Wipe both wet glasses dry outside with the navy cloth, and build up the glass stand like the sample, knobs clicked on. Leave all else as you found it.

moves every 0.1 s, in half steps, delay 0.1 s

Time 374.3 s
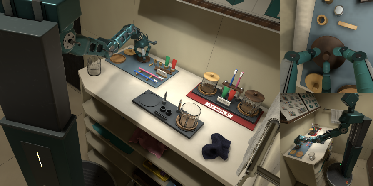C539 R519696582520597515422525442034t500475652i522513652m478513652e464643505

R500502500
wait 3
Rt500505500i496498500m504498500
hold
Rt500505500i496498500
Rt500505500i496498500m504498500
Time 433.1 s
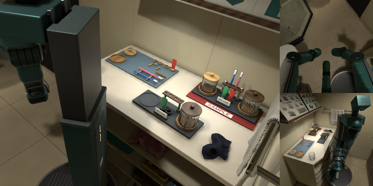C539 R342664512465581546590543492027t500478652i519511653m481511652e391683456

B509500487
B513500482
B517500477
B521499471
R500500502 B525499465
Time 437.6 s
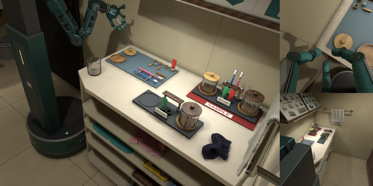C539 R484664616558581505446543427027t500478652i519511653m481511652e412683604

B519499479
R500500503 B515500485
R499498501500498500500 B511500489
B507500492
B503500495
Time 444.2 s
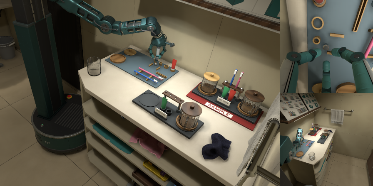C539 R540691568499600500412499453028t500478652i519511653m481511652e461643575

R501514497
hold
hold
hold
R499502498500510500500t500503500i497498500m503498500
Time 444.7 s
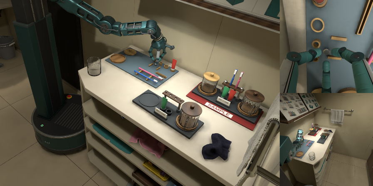C539 R540693568500600500412500453028t500478652i519511653m481511652e461644575

R499502498500522500500t500505500i495497500m504498500
R498504501500528500500m504498500
R500506500500528500500t500505500i495497500m504498500
R500510500500518500500t500505500i495497500m504498500
R500510500m504497500
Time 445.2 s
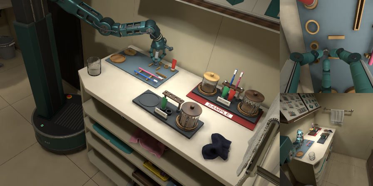C539 R540694568500600500404500471016t500484652i514508653m485508653e459647576

R498508501t500503499i495497498m505497498
R500508500t500501500i499499500m502499500
R500506500
R500504500
hold
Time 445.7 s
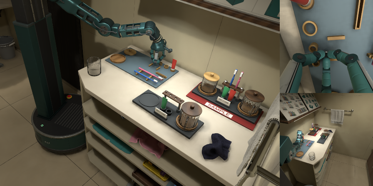C539 R540696568500600500404500472008t500487652i510506653m489506652e459648576

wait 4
R500502500
hold
R501502497
R504500492
R507500489
R508502487
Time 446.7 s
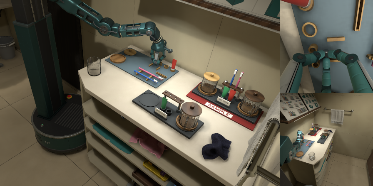C539 R540696566500600500404500472008t500487652i511506653m489506653e460646576

R508502487
R508502487
R507502489
Rt500501500
hold
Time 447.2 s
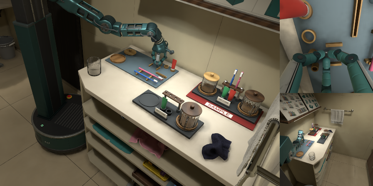C539 R542697564500600500404500472009t500487652i511506653m489506653e461643574

hold
hold
R500498500t500498500i502501500m498501500
R500494500500502500500t500491500i508505499m493504500
R500486500500508500500t500484499i512507499m487508499
R498480501500516500500t500488500i510506500m490506500
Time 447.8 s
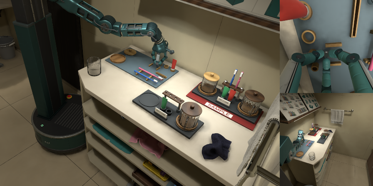C539 R542695564500600500403500474022t500480652i516509652m484509652e461643574

R499484503499522498500t500495500m494503500
R499494503500526500500
R499500503500522500500
R500500500500514500500
hold
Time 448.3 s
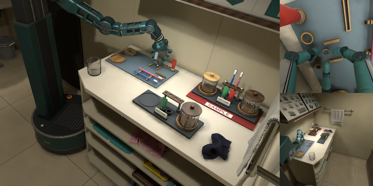C539 R542693564500600500400500492034t500475652i522513652m478513652e460645576

R500500500
hold
hold
R502506499
R502514499
R502520499
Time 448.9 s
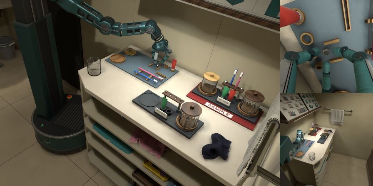C539 R542694564500600500400500493034t500475652i522513652m478513652e460645576

R500522500500498500500
R500518500
R500512500
R500506500
hold
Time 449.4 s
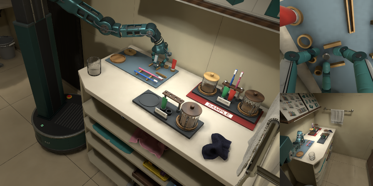C539 R542699564500600500400500492034t500475652i522513652m478513652e460646576

hold
Rt500503500i498499500m502499500
Rt500505500i496498500m504498500
Ri496497500
Rt500505500i496497500m504498500
Rt500505500i496497500m504498500
Rt500505500i496497500m504498500
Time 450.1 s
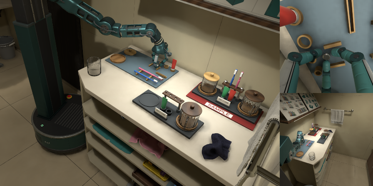C539 R542699564500600500400500492022t500481652i517510653m483510652e460646576

Rt500505500i495497500m504498500
Rt500505500i495497500m504498500
Rt500505500i495497500m504498500
Rt500505497i492496495m507496496
Rt500516490i479488485m520488486
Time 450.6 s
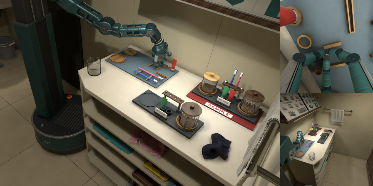C539 R542698564500600500400500492014t500486653i513508654m486508653e460646576

Rt500525483i468482473m531482474
Rt500527482i467481471m533481472
R500496500i467481472
R498486501t500525483m532481473
R499462498t500525484
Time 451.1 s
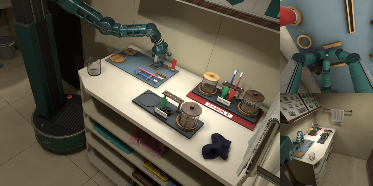C539 R542698564500600500400500492011t500488651i512507652m487507651e460646576

R497438497
R492410490
R485392482500498500500
R477384470501494502500
R467388459501492502500
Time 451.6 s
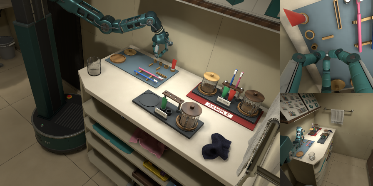C539 R539674560501600500401501490011t500488651i512507652m487507651e462641573

R456402445501492502500
R447414433501490502500
R439428422501488502500
R435442415500486500500
R429460410500486500500
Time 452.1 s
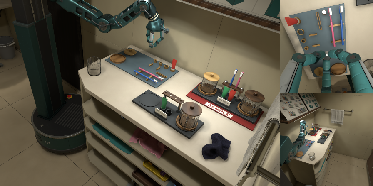C539 R525653543501600500402501480011t500488651i512507652m487507651e459636560

R426472407501486502500
R424486403501486502500
R428496406501486502500
R437508420501488502500
R451514438500490500500
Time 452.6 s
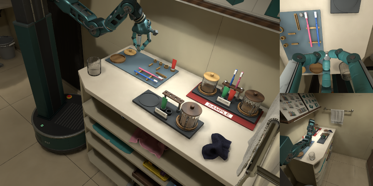C539 R506650519500600500405500468011t500488651i512507652m487507651e450636544

R467518460500494500500
R482516479501496502500
R492512490
hold
R499504498
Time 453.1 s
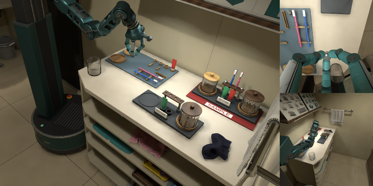C539 R501653513500600501406500465011t500488651i512507652m487507651e446637540

R500502500t500524484i466482472m533482473
Ri466482472m533482473
Ri466482472m533482473
Ri466482472m533482473
Ri466482472m533482473 B500500497
Ri466482472m533482473 B500500493
Ri466482472m533482473 B500500486
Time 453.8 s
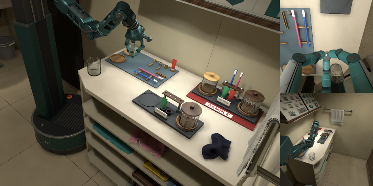C539 R501654513500600501406500465011t500488651i512507652m487507651e446637540

Ri466482472m533482473 B500500480
Ri466482472m533482473 B500500474
Ri466482472m533482473 B500500470
R499500498i466482472m533482473 B500500465
Ri466483472m533482473 B500500459
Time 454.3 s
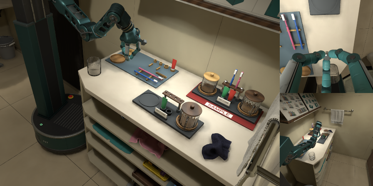C539 R493654502500600501404500473011t500488651i512507652m487507651e440637532

Ri466483472m533482473 B500500454
Ri466483472m533482473 B500500450
R497498499t500524485i466483472m533482473 B500500445
Ri466483472m533482473 B500500440
Ri466483472m533482473 B500500436
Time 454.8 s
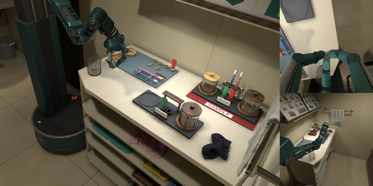C539 R474653480500600501400500491011t500488651i512507652m487507651e426637520

Ri466483472m533483473 B500500433
Ri466483472m534483473 B500500429
Ri466483472m534483473 B500500425
Ri466483472m534483473 B500500422
R499500499i466483472m534483473 B500500420
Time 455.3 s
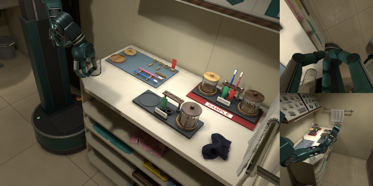C539 R440653457500600501401500517011t500488651i512507652m487507651e403637507

Ri466483472m534483473 B500500418
Ri466483472m534483473 B500500415
Ri466483472m534483473 B500500413
Ri466483472m534483473 B500500412
Ri466483472m534483473 B500500410
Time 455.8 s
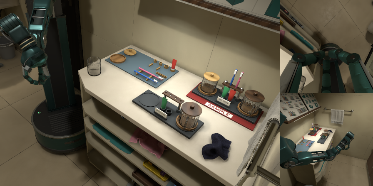C539 R394653441500600501411500545011t500488651i512507652m487507651e374637500

Ri466483472m534483473 B500500409
R499500502i466483472m534483473 B500500410
Ri466483472m534483473 B500500410
Ri465483472m534483473 B500500410
Ri465483472m534483472 B500500410
